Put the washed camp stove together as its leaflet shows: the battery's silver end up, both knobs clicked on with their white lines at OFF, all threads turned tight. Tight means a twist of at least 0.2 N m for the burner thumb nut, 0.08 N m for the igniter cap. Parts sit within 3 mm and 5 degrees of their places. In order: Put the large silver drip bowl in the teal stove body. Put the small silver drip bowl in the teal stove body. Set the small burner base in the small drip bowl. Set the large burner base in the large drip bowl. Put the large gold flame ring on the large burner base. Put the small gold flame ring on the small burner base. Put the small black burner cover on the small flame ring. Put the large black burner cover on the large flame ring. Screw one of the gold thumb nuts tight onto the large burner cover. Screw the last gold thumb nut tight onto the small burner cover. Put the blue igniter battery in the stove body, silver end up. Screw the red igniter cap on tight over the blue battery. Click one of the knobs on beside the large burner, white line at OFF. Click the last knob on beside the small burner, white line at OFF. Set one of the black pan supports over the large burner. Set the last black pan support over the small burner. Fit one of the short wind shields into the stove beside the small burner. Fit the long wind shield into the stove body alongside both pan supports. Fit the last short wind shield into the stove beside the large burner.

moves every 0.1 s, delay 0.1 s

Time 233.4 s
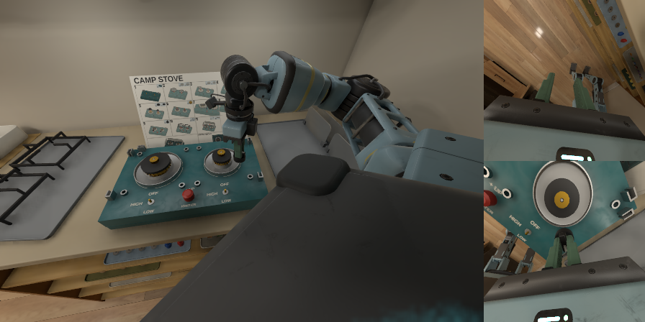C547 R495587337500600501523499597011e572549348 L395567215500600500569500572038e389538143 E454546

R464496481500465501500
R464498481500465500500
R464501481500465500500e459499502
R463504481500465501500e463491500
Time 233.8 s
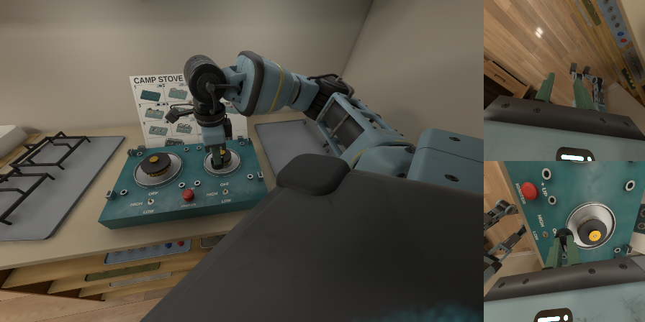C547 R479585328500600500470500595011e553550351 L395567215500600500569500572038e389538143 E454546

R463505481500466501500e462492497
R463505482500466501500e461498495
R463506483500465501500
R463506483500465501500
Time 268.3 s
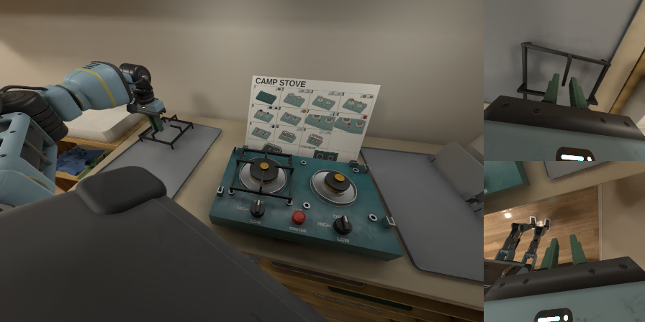C547 R607567239500600500598500481023e629541170 L408605394500600500405500531021e389547319 E535546

hold
hold
L500500500500500500479
hold
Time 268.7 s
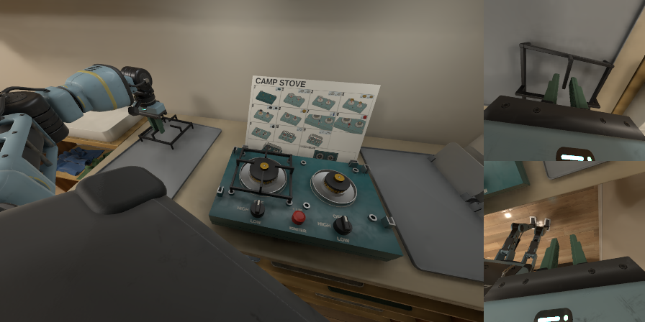C547 R607567239500600500598500481023e629541170 L408607394500600501405500531021e389547319 E535546

hold
hold
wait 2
L500492500
L500482500
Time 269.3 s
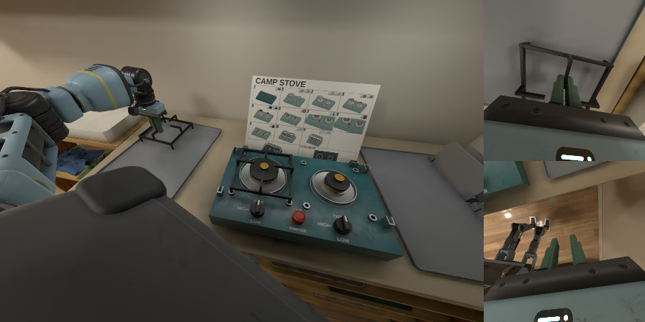C547 R607567239500600500598500481023e629541170 L408607394500600501405500530006e389547319 E535546

L503469499
L508461495501502499500
L521465486501507499500
L534476476500511500500
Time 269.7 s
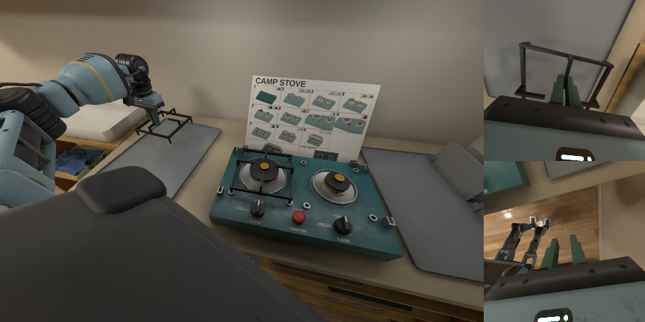C547 R607567239500600500598500481023e629541170 L410595393500600500405500532006e388545319 E535546

L542482471500512500500
L544485470500512499500
L544484470500513499500e500494501
L544483471500514500500
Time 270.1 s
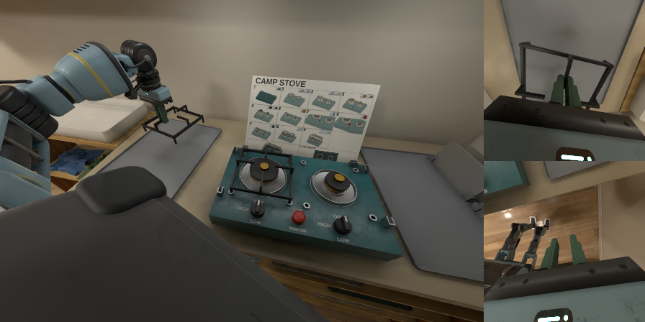C547 R607567239500600500598500481023e629541170 L426587382500600500412500548006e386544317 E535546

L545482472500513499500
L545482472500513499500
L545480474500513499500
L545479474500513499500
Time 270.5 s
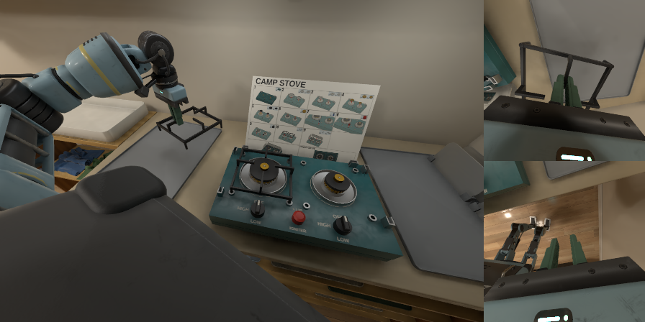C547 R607568239500600500598500481023e629541170 L446580370500600500424499565006e390542320 E535546

L546479474500513499500e521489514
L546480475500513500500e525487515
L546482476500513500500e528488515
L547484476500513499500e532489515
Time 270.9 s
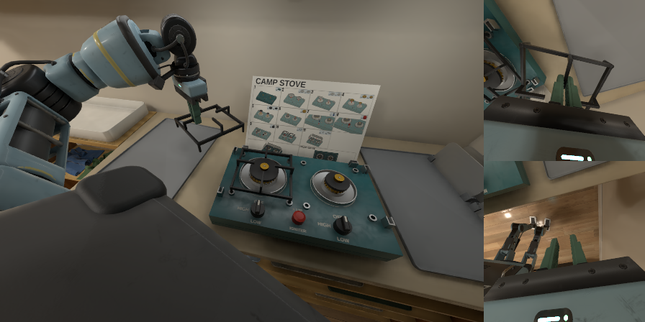C547 R607568239500600500598500481023e629541170 L466571359499600500438500579006e399538326 E535546

L547487476500513499500e534490514
L547492476500513499500e536492513
L549496477500513499500e540492512
L550498478500514499500e542492510
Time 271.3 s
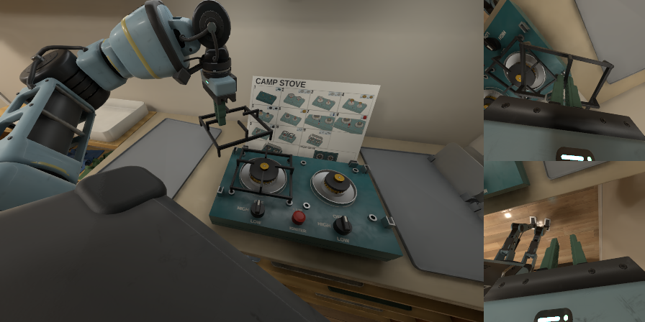C547 R607568239500600500598500481023e629541170 L487566348499600500455500589006e415534333 E535546

L551499478500514499500e545493508
L550500478501513499500e544493505
L550500479501513499500
L550499480500514499500
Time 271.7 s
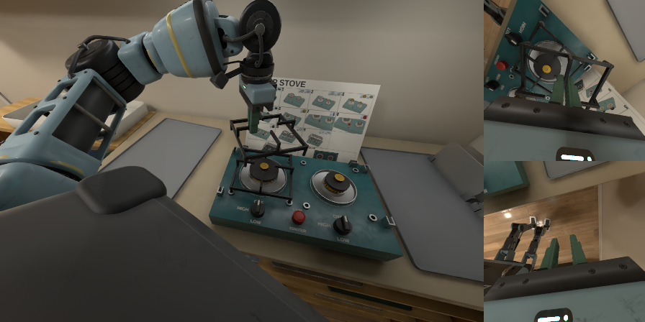C547 R607568239500600500598500481023e629541170 L509566339499600500475500597006e435530337 E535546

L550499481500514499500
L551498481500513499500
L552496482500513499500
L551495483500513499500
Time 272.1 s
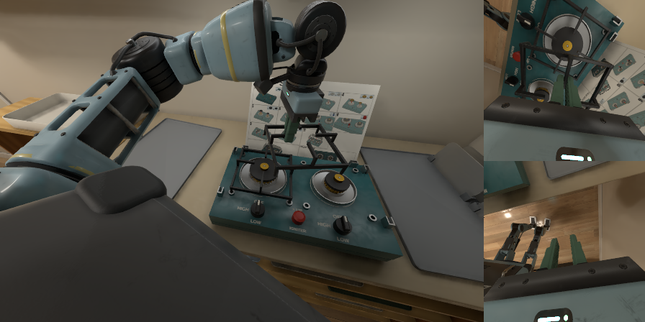C547 R607568239500600500598500481023e629541170 L531566331499600500496500600006e457529336 E535546

L550496484501513499500
L547501485501512499500
L532516490500508499500
L515532496500504499500
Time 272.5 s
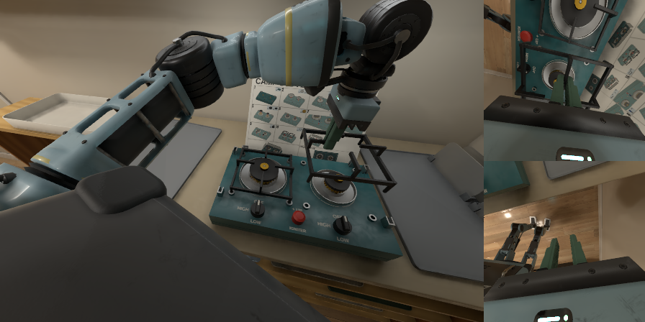C547 R607568239500600500598500481023e629541170 L553566324499600500516500599006e479528328 E535546

L504534500
L500526501
L499513500e496504503
L499504499
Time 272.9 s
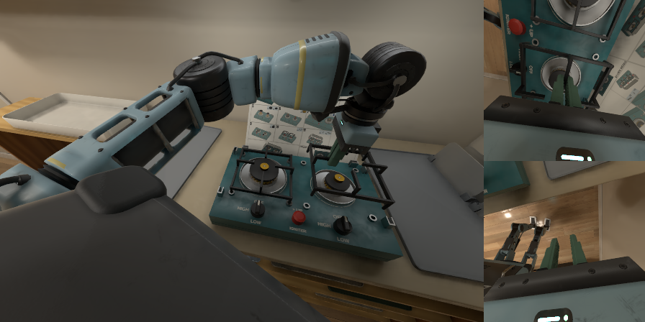C547 R607568239500600500598500481023e629541170 L558579323499600500519500598006e482535328 E535546

hold
hold
hold
L501507500500500498500
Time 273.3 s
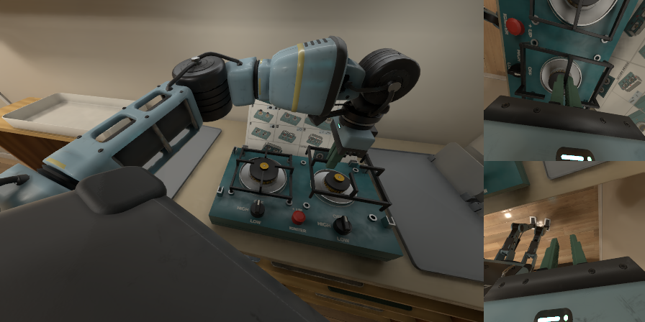C547 R607567239500600500598500481023e629541170 L557580322499600500519500598006e481534328 E535546

L501515499
L500517499499500498500
R500500500 L500514499
L500511499500500499500
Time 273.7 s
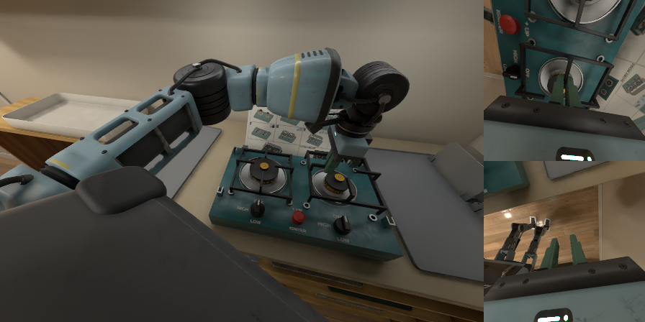C547 R607567239500600500598500481023e629541170 L558586322501600500519500598006e480538329 E535546

L500508499
L500505500
L500505500
hold
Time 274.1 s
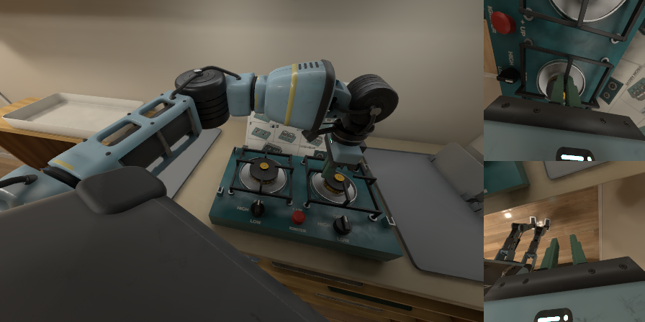C547 R607567239500600500598500481023e629541170 L558590322502600500519499598006e480540329 E535546

hold
hold
L500500500500500500512
hold
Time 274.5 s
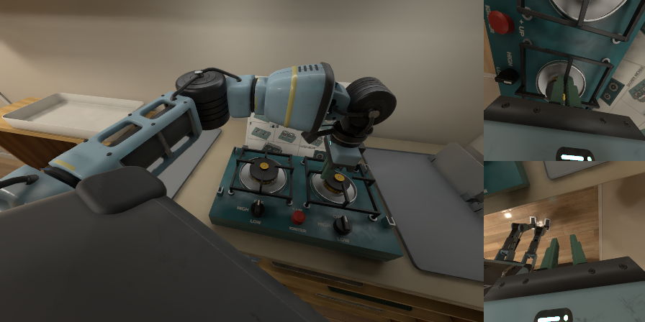C547 R607567239500600500598500481023e629541170 L558591322502600500519500598006e480541329 E535546

hold
hold
hold
hold
L500488500
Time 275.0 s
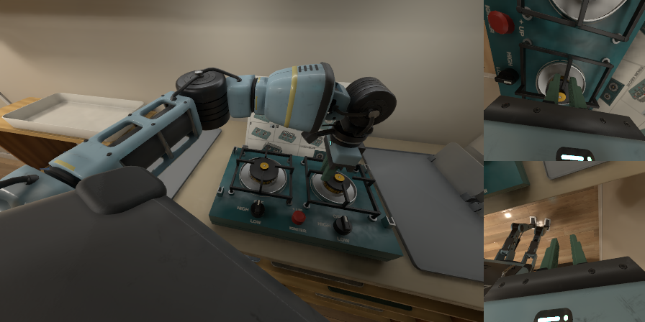C547 R607568239500600500598500481023e629541170 L558591322502600500519500598018e480541329 E535546

L498475500
L489468501
L477470503
L464480505
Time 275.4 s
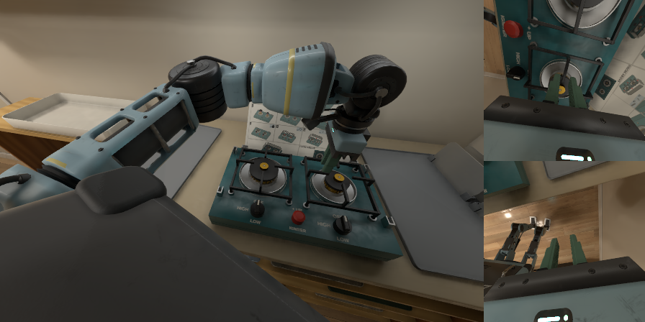C547 R607568239500600500598500481023e629541170 L554581322502600500519499598018e478536330 E535546

L454491506
L450496506
L450495506
L450494506e454496507
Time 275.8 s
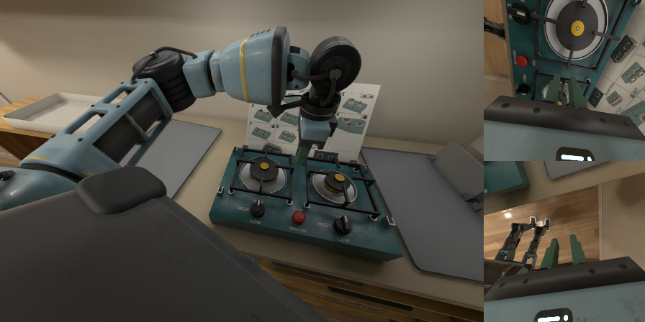C547 R607568239500600500598500481023e629541170 L534576325502600500519499598018e461534336 E535546

L451494506
L450493506499500501500
L450493506
L450492506
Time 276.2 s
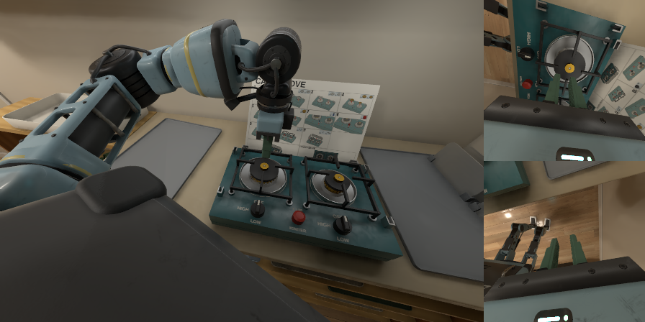C547 R607568239500600500598500481023e629541170 L513574327502600500519499598018e440534338 E535546

L451492506500500501500
L451491506
L451491507
L451492507
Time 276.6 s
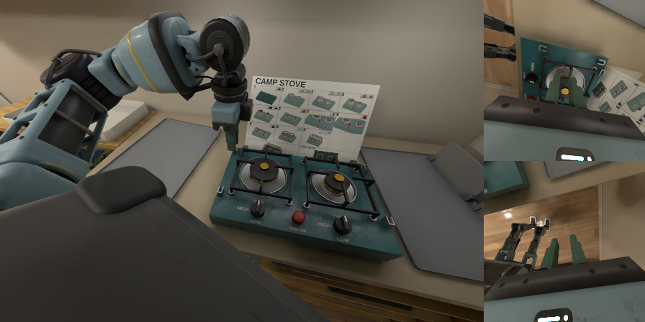C547 R607568239500600500598500481023e629541170 L491570330502600501519499598018e418535334 E535546

L454492506500500501500e459501482
L464494504
L475496503
L487498502
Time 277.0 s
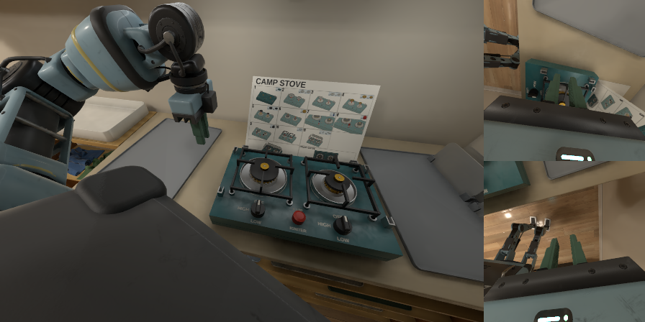C547 R607568239500600500598500481023e629541170 L473567332501600501519499598018e401537327 E535546

hold
hold
hold
B500499501
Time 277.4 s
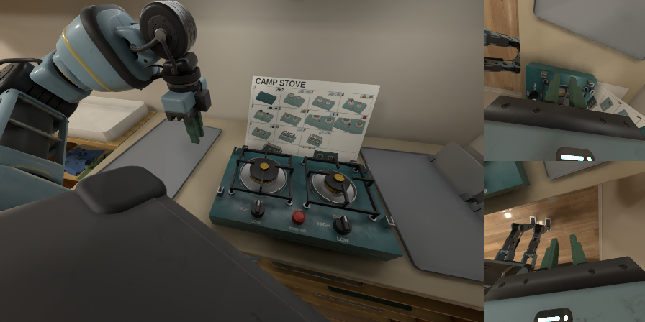C547 R607568239500600500598500481023e629541170 L471567332501600501519499598018e398537325 E535546

B501495509
B503488523
B506480539
B508474550
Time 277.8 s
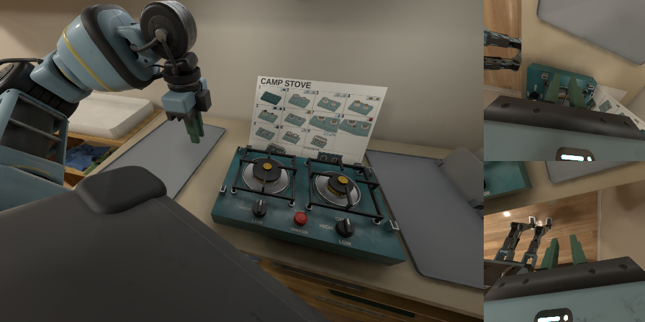C547 R607568239500600500598500481023e628541168 L471567332501600500519499598018e399537327 E535546

B508471555
B508472553
B507476547
B505482536
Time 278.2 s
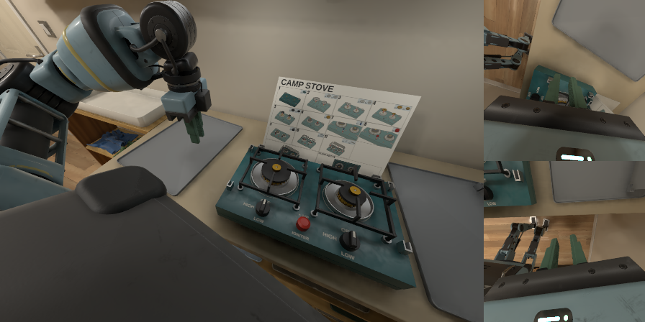C547 R607568239500600500598500481023e627541169 L471567332501600501519499598018e398537328 E535546

B503490522
hold
hold
hold
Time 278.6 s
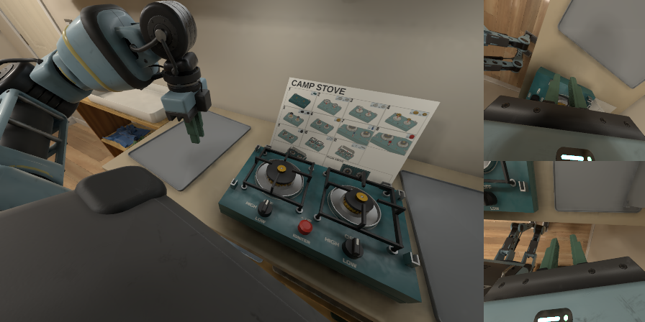C547 R607568239500600500598500481023e629541171 L471567332501600501519499598018e398537325 E535546

hold
hold
hold
hold
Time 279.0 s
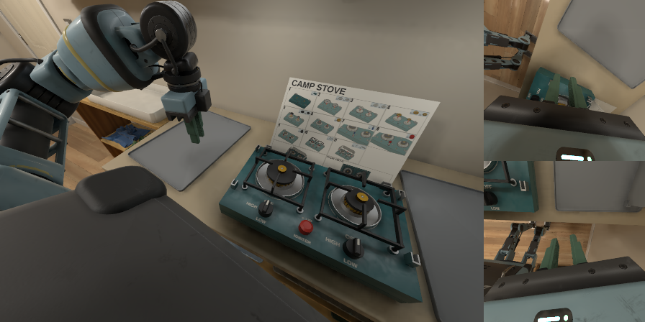C547 R607568239500600500598500481023e629541170 L471567332501600501519499598018e398537325 E535546

hold
E494500
E473500
E440500
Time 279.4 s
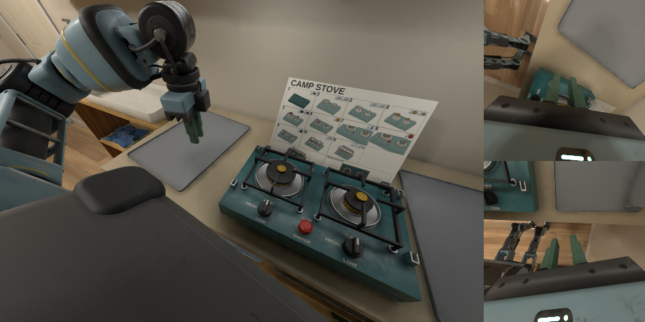C547 R607568241500600500598500482023e630541172 L469567331501600501518499598018e397537324 E534546

E406500
E383500
E374500
E382500
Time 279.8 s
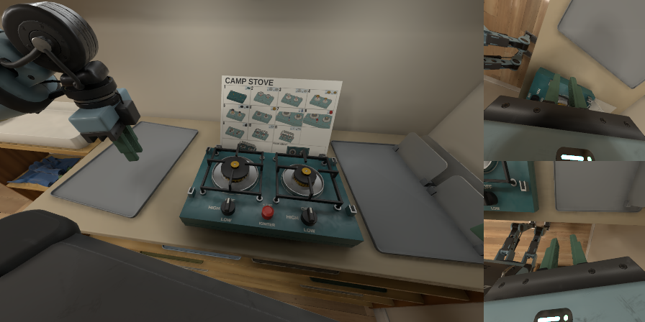C547 R594568281500600500598500522023e642541227 L432567311500600501478499598018e368537276 E511546

E405500
E440500
hold
hold
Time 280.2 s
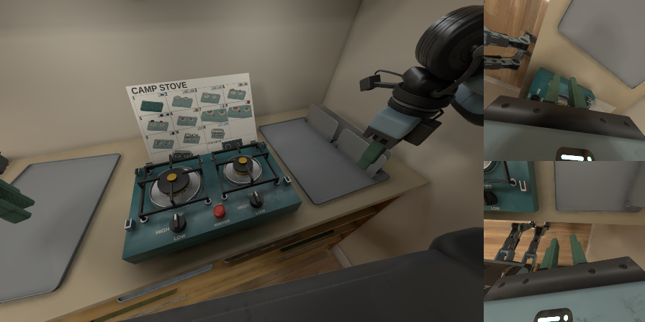C547 R567568313500600500582500557023e632541281 L406567278500600501442499582018e360537222 E489546

hold
hold
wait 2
R507504510500501500500
R515508522500503500500
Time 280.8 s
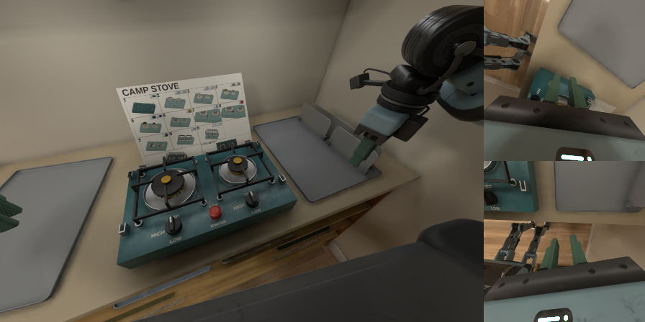C547 R565568314500600500581500559023e631541284 L405567276500600501441499580018e360537219 E487546

R523511532500504500500
R528513538500505500500
R529514540501505500500
R528514541501505500500
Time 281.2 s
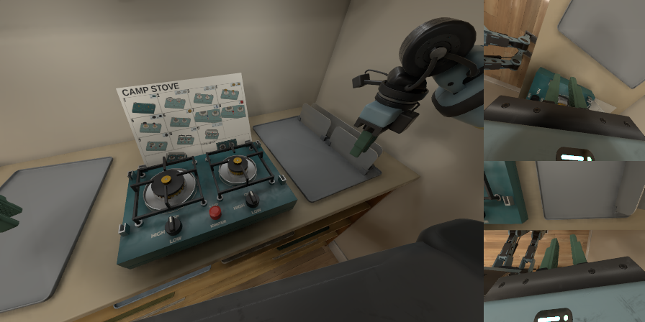C547 R574572327500600499584500554023e632544282 L405567276500600501441499580018e360537219 E487546

R529514541501505500500
R530515542501505500500
R530515542501505500500
R528514541501505500500
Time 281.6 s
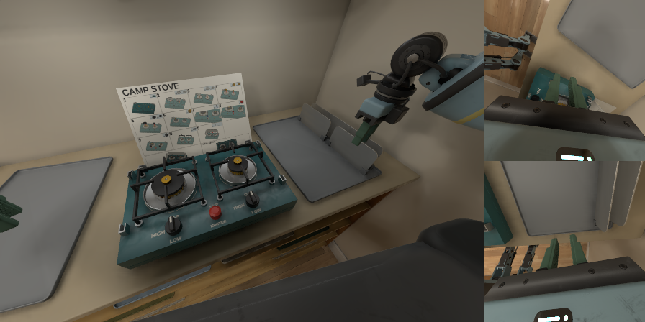C547 R587579345500600499588501548023e630546285 L405567276500600501441499580018e360537219 E487546

R528514541501505500500e487498516
R527513540501505499500e484498518
R522509532502504499500
R515507522501503500500
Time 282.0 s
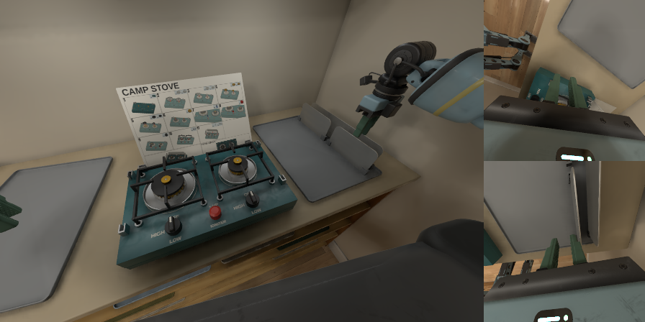C547 R599585363500600499591501541023e624546291 L405567276500600501441499580018e360537218 E487546

R508504512
hold
R500499501501500499500
hold
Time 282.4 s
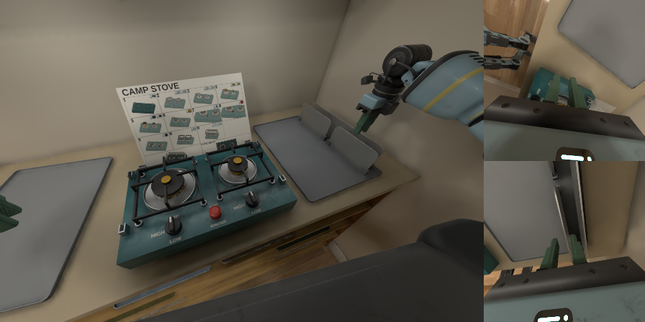C547 R603587369499600499592501539023e621546295 L405567276500600501441499580018e360537218 E487546

hold
hold
R501509499500500500503
R503517498500501501500
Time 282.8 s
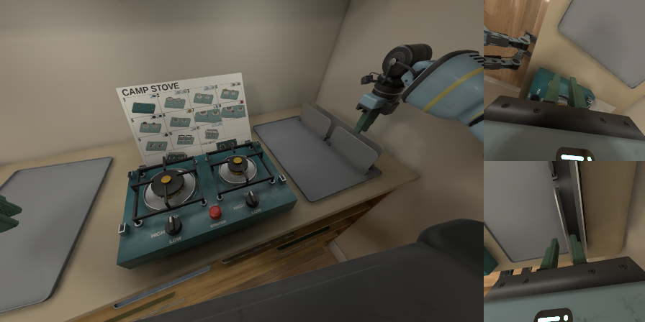C547 R603587369500600500592500539023e621546295 L405567276500600501441499580018e360537219 E487546

R503521499
R501521500
R500520500
R500519499
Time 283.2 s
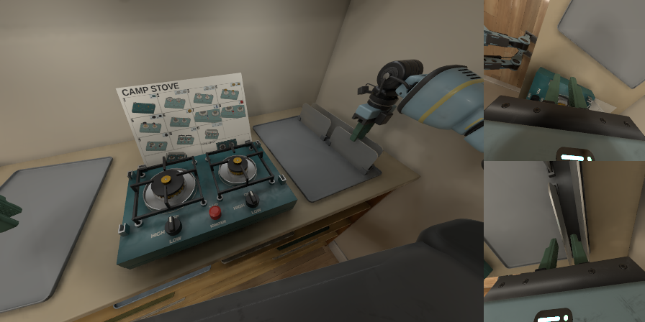C547 R604597368499600500593501538026e622549293 L405567276500600501441499580018e360537218 E487546

R501516500
R501512500
R500506500
hold
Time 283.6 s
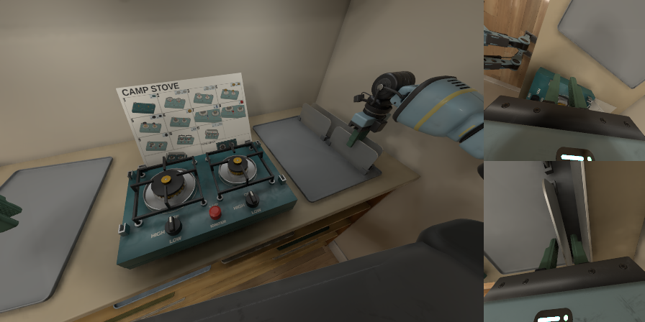C547 R604603368499600500592501538026e622552293 L405567276500600501441499580018e360537218 E487546

R500500500
R500500500500500500474
hold
hold
hold
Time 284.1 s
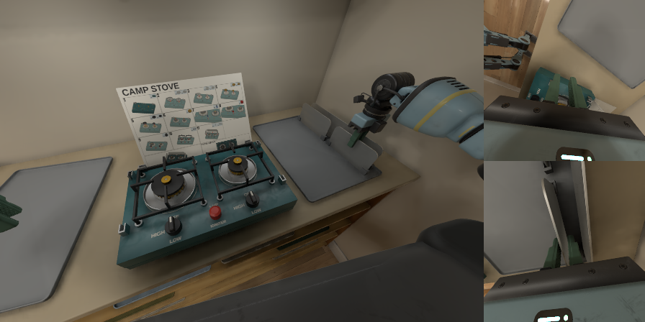C547 R604603368499600500593501538007e622552293 L405567276500600501441499580018e360537218 E487546

hold
hold
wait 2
R500492500
R500483500
